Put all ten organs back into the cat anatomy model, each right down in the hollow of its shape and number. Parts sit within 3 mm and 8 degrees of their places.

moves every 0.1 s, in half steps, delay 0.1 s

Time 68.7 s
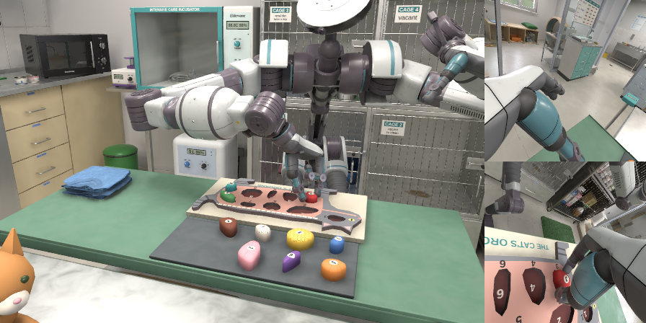C520 R542611491517595474585499553017t521532653i523583654m509555579e423568552 L622545473452567443427505568119t521513652i530370654m506370654e721572544

R500472497t500492500i499509500m500499506e499480496
R500464476t500489500i499512500m500500507
R498464450500498500500t500489500i499512500m500500508
R499476417499494498500t500489500i499511500m500500507
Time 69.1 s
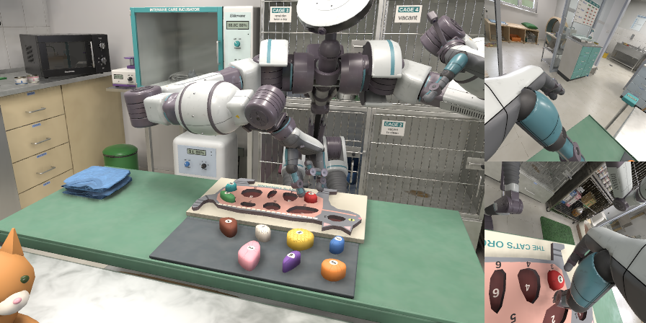C520 R542606489517595474585499553029t521524653i522592654m509554584e423565550 L622545473452567443427505568119t521513652i530370654m506370654e721572544

R498490392497492500500i500507500m500500506e546498441
R498498378497492500500e556498434
R497498374497492500500e564496431
R499498372497492500500e571496431
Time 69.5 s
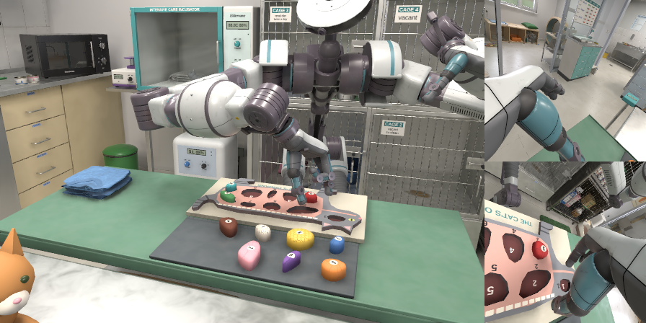C520 R542603469519595474582499557044t521514653i521603654m509554592e432565539 L622545473452567443427505568119t521513652i530370654m506370654e721573544

R499500372497492500500e577496432
R497500374497492500500e582492433
R497502374497494500500e588488434
R498500382496494501500e590484440
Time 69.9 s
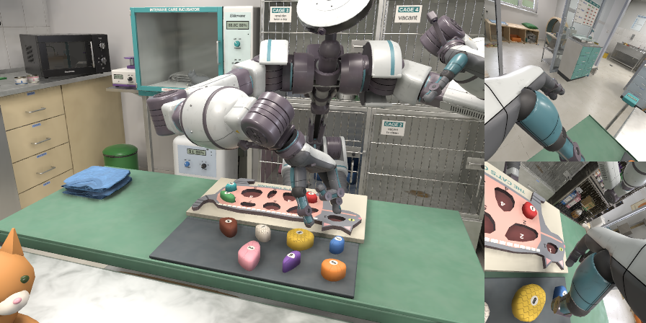C520 R542603445522594475578498562045t521513653i522603654m509555592e448564525 L622545473452567443427505568119t521513652i530370654m506370654e721572544

R499502397496494501500e590482444
R499504414497496502500
R498510432497498502500
R500512456497498502500
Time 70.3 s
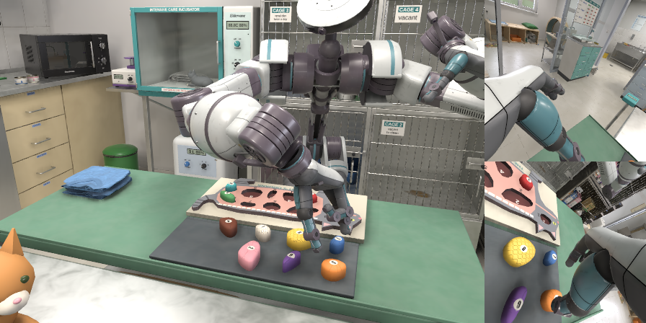C520 R541603420525594476575497567045t521513653i522603654m509555592e468561513 L622545473452567443427505568119t521513652i530370654m506370654e721572544

R498514474
R499510488
hold
hold
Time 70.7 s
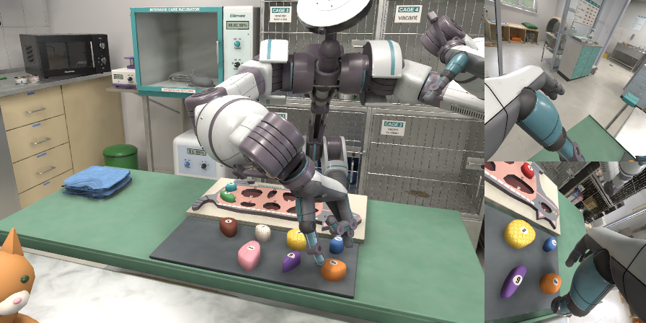C520 R541606413524594475574499567045t521513653i522603654m509555592e476560509 L622545473452567443427505568119t521513652i530370654m506370654e721572544

hold
R500510500t501506500i500496500
R500518500t501507500i500495500
R500524500498502501500i500495500
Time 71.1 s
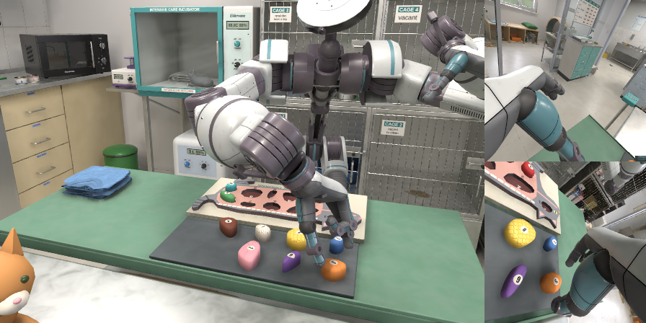C520 R541606413524594475574499567044t521514653i522602654m509555592e476561509 L622545473452567443427505568119t521513652i530370654m506370654e721572544

R500524500t500504500i500495500
R500522500t500503500i500495500
R500518500t499503500i500495500
R500514500t499503500i500495500
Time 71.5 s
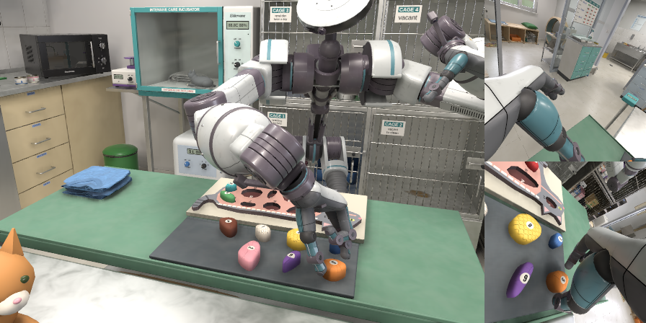C520 R541611413523594474575500567033t522521653i522595655m509555592e475563510 L622545473452567443427505568119t521513652i530370654m506370654e721572544

R500510500t500503500i501495500
Rt500504500i500495500
Rt500504500i500496500
Rt500504500i500496500
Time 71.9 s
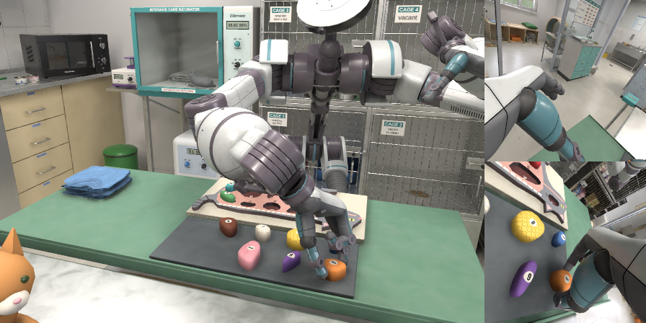C520 R541613413523594474575500567027t521524653i522589655m509555592e475565510 L622545473452567443427505568119t521513652i530370654m506370654e721572544

Rt500504500i500495500
Rt500501500i500498500
Rt501504499i501495499m500500498
Rt501508498i501492498m500499496
Rt501509498
R500498500t500510498i501491498m500500496e497492500
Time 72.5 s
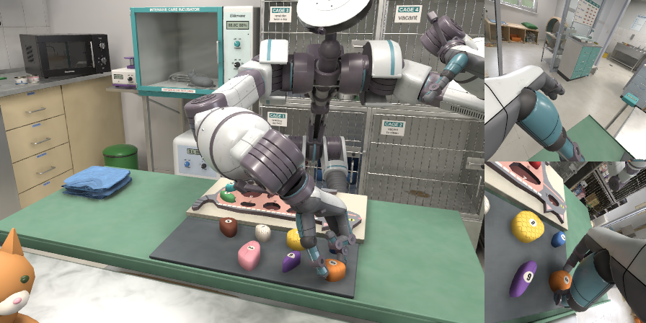C520 R541613413523594474575500567023t521527653i523586655m509554590e475565510 L622545473452567443427505568119t521513652i530370654m506370654e721572544

R500486500m500500496
R500468503m500500496
R494450519500506500500m500500496
R487440539500514500500
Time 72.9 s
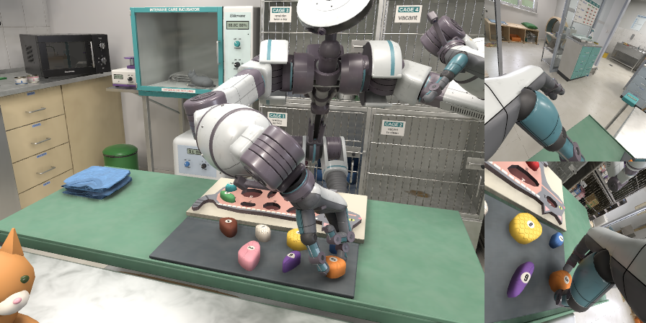C520 R541610414523594474575500567022t521528653i522586654m509554585e475563510 L622545473452567443427505568119t521513652i530370654m506370654e721572544

R474454566499524498500t501509499m500500496e390496556
R469474590500532497500e369504575
R463490606502538499500e366508591
R462496614502540499500m500501498e369508605
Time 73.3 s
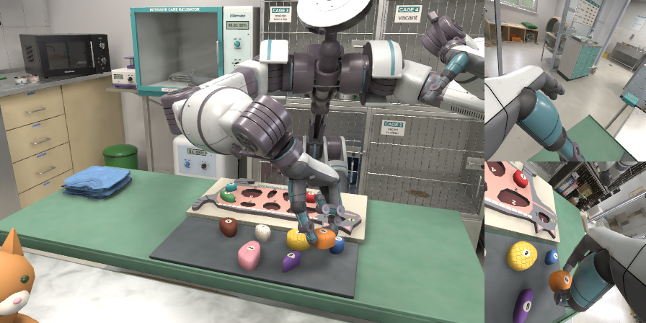C520 R537601426518594470584501554022t521527653i522586654m509554581e454561520 L622545473451567443427505568119t521513652i530370654m506370654e722573544

R460500618500542497500e378502611
R460502618502542496500e389498616
R460502618502542496500e402490616
R462502617502540499500e413486615
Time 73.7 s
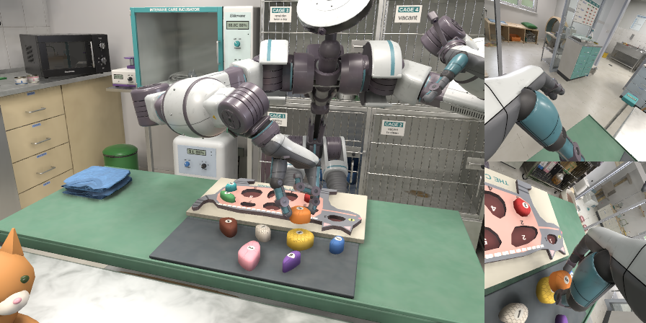C520 R528601450508593465597501526022t521528653i522586654m509555579e429561543 L622545473451567443427505568119t521513652i530370654m506370654e722572544

R464502610502538499500e429484606
R469504597502534499500e442484597
R475512578502528499500
R479520560502522499500
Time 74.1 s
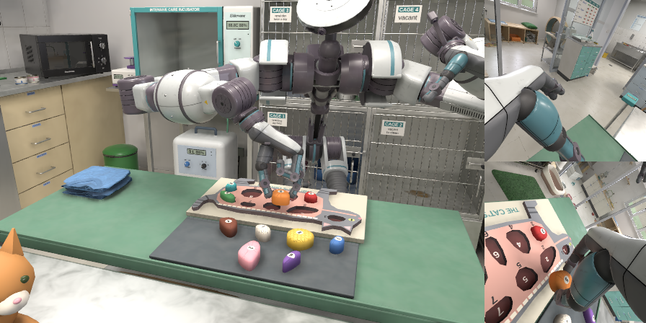C520 R520601473498593464600501497022t521528653i522586654m509555579e413558565 L622545473451567443427505568119t521513652i530370654m506370654e722572544

R487526539502514499500
R494524519502506499500
R498516507502502499500
hold
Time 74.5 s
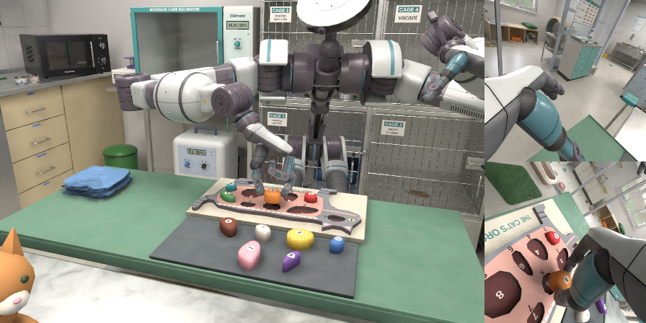C520 R517605482495594465599500486022t521528653i522586654m509555579e409558574 L622545473451567443427505568119t521513652i530370654m506370654e722572544

R500500500
hold
hold
R499504498
R500510497500500503500
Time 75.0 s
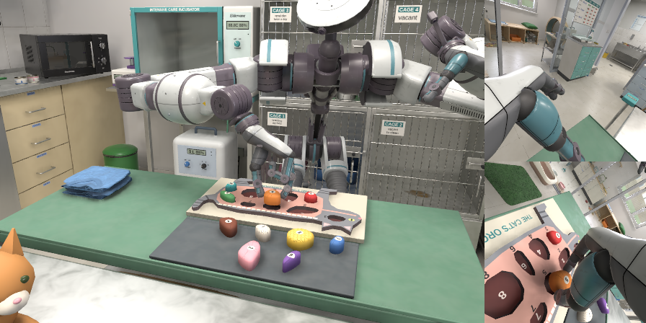C520 R517606482495594466599500486022t521528653i522586654m509555579e409558575 L622545473452567443427505568119t521513652i530370654m506370654e721572544

R502512499
R501510502
R500508500
R500508500
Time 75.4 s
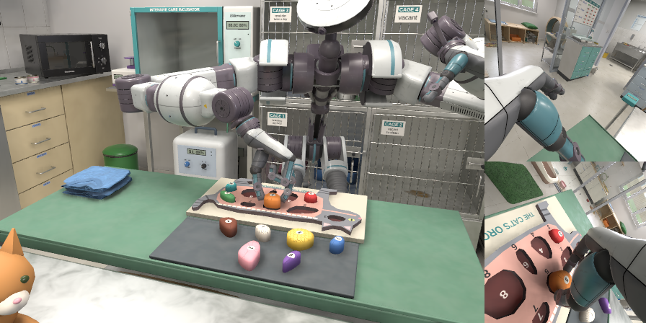C520 R517608482494594466599501486022t521528653i522586654m509555579e409559574 L622545473452567443427505568119t521513652i530370654m506370654e721572544

R500508500
R500508500
R500508500
R500508500
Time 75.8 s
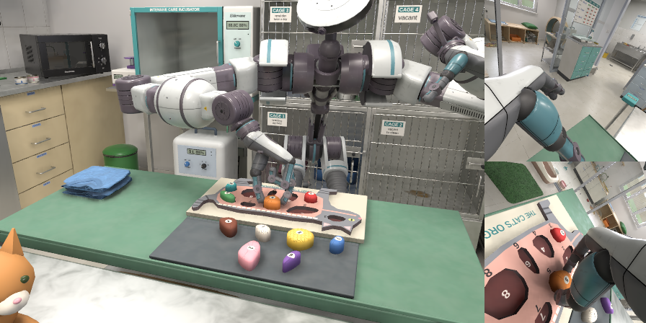C520 R517610482494594465599501486022t521528653i522586654m509555579e409560574 L622545473452567443427505568119t521513652i530370654m506370654e721572544

hold
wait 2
Rt501506499i501494499
R500498500t500501500i500499500
Rt500499500i500501500
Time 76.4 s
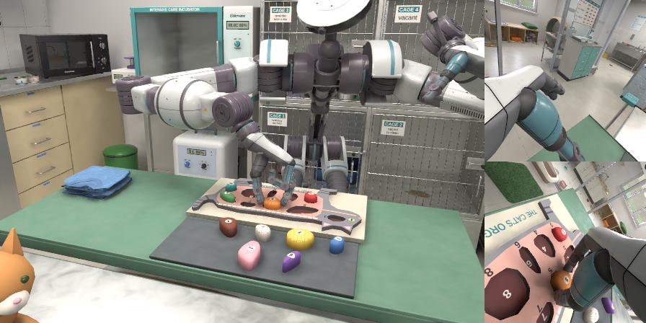C520 R517611482494594465599501486022t522527653i522586654m509555579e409560574 L622545473452567443427505568119t521513652i530370654m506370654e721572544

hold
Rt500499500i500501500
R500496500t500499500
R500486500t500496500i500504500
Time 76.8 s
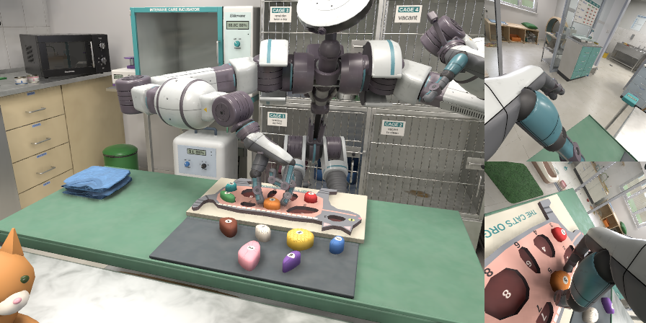C520 R517611482494594465599501486025t521526653i522587655m509555579e409560574 L622545473452567443427505568119t521513652i530370654m506370654e721572544

R498472497t500493500i499508500m500499505
R494464478503490500500t500493500i499509500m500500507e506484481
R487464452507476500500m500500507
R481478423514462499500i500503500m499500508
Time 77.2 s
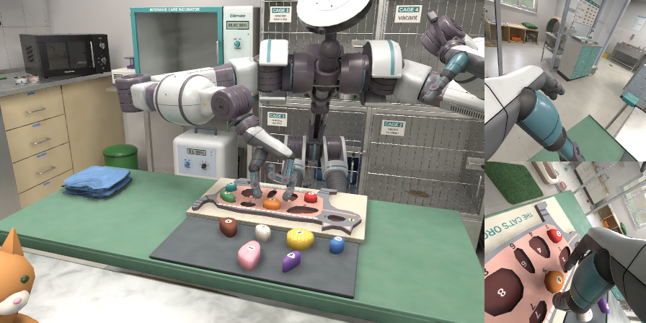C520 R517606480495594466599501488034t521520653i522595655m509554583e409558573 L622545474452567443427505568119t521513652i530370654m506370654e721572544

R477490403517452500500m499500507
R476498399518448501500i500501500e566510390
R479500407517452503500e575502389
R482504421514460505500m500500501e570502407
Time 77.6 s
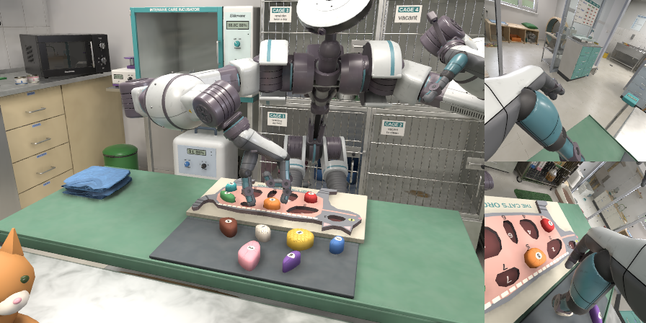C520 R513603465504597474599500516037t521518653i522597655m508554591e419560555 L622545473452567443427505568119t521513652i530370654m506370654e721573544

R487508438509470506500e562500425
R492514459506480505500e543500451
R495514476502488503500
R497510492502496503500
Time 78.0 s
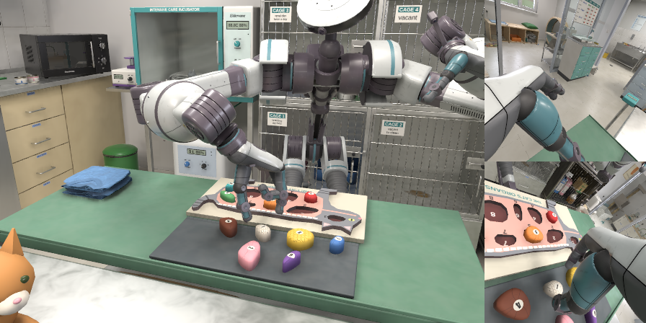C520 R510604450508599485591499542038t521518653i522598655m508554593e432560539 L622545473452567443427505568119t521513652i530370654m506370654e721572544

R499504498
hold
hold
R502516499t500502500i500498500
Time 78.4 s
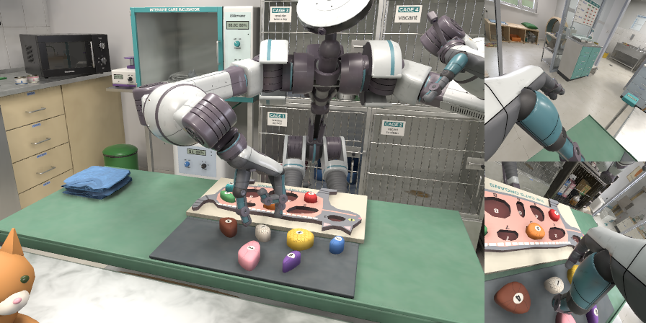C520 R509605449507599487589499545038t521518653i522598655m508554593e433560538 L622545473452567443427505568119t521513652i530370654m506370654e721572544

R502528499t500505500i500495500
R502534499
R499526498t500504500i500495500
R500518500t500504500i500495500
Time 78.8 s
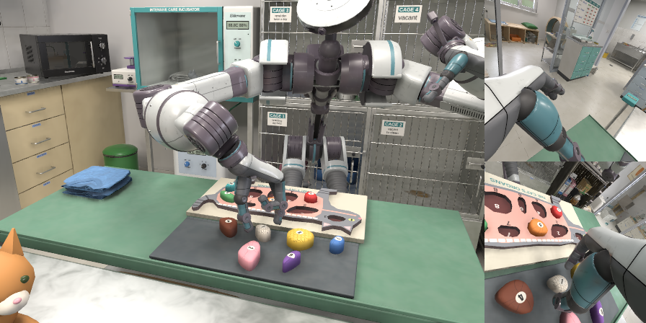C520 R509610448507599487589500545032t522521653i522594655m508554593e434562538 L622545473452567443427505568119t521513652i530370654m506370654e721572544

R500512500i501495500
Rt500504500i501495500
Rt500504500i500495500
Rt500504500i500495500
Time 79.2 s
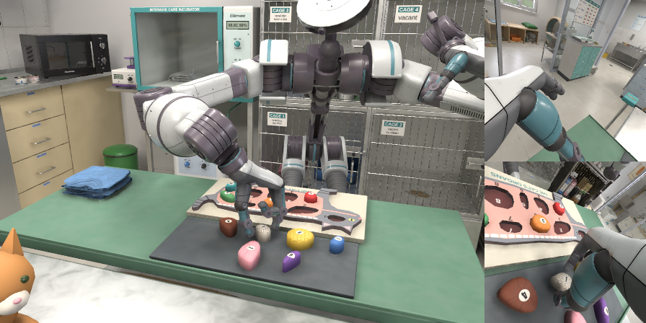C520 R509613448507599486590500545026t521525653i522590655m508554593e434564538 L622545473452567443427505568119t521513652i530370654m506370654e721572544

Rt500504500i500495500
Rt500504500i501495500
Rt500504500i501495500
Rt500505500i501495500
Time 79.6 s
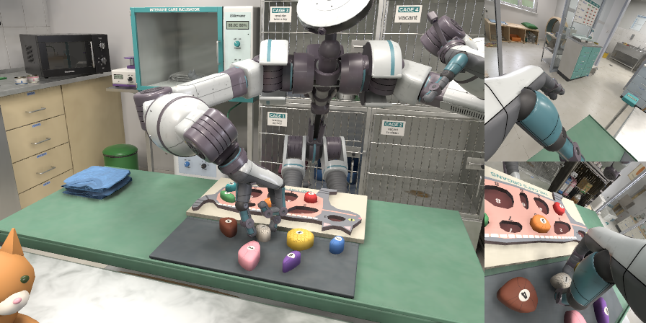C520 R509613448507599486590500545018t522530653i523583655m508554593e434564538 L622545473452567443427505568119t521513652i530370654m506370654e721572544

Rt500505500i500495500
Rt500501500i500499500
Rt500504499i500496499m500500499
Rt500507498i501492498m500499496
Rt500509497i501491497
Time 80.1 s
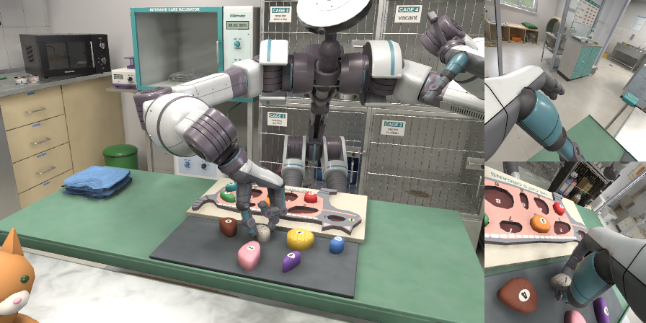C520 R509613448507599486590500545013t522533653i523579655m508554592e434564538 L622545473452567443427505568119t521513652i530370654m506370654e721572544

Rm500500496
Rt501511498i501490498m500500496
Ri501491498m500500496
R500498500m500500496
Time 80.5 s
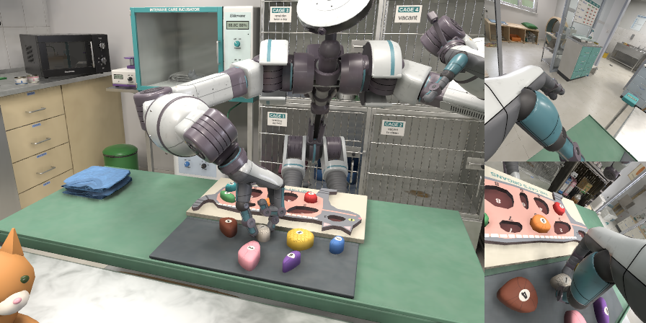C520 R509613448507599486590500545012t521534653i523578655m508554587e434564538 L622545473452567443427505568119t521513652i530370654m506370654e721572544

R500484500
R501466502500502500500t501510498m500500496e496478501
R508446504498512501500
R518438507498526501500m500500497
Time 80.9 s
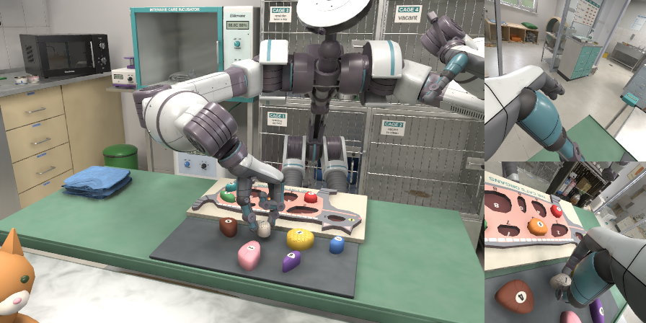C520 R510608448507599486590500543012t521534653i523578655m508554582e433562538 L622545473452567443427505568119t521513652i530370654m506370654e721572544

R528456512500542500500m500501498
R537480513502554499500e471486531
R539496513499560498500e467486536
R541498515499562498500e470486534
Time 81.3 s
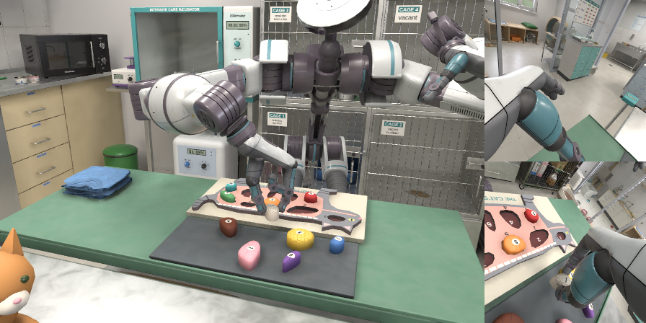C520 R516601451501599485599501512012t521534653i523578655m508555580e429558542 L622545473451567443427505568119t521513652i530370654m506370654e721572544

R541500515499564498500e475488530
R542498514498564497500e480480524
R542500514498562497500
R542502514499562498500
